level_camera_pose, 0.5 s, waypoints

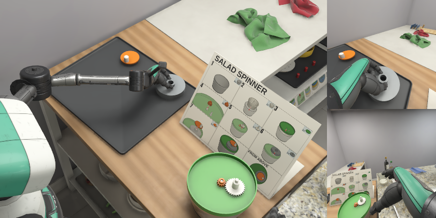R 191 792 363, 3 62 79, 91 -34 23, 96, tips 15 -12 123, 21 106 124, 4 106 125, -13 107 122, -28 104 102. L 35 1105 1086, 63 77 12, 15 3 -99, 14, tips 15 -29 124, 14 -72 125, 6 -44 66, -10 -41 59, -21 -40 53. Base. Camera 2035, 1 76 65, 100 -1 0
R548698341503562579591466523096t500500500i500500500m500500500r500500500l500500500 L509776521563577512515503401014t500500500i500500500m500500500r500500500l500500500 B500500500

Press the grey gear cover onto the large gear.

L504759506564577506506503400000t502490497i502510498m500499497r500498497l500499499
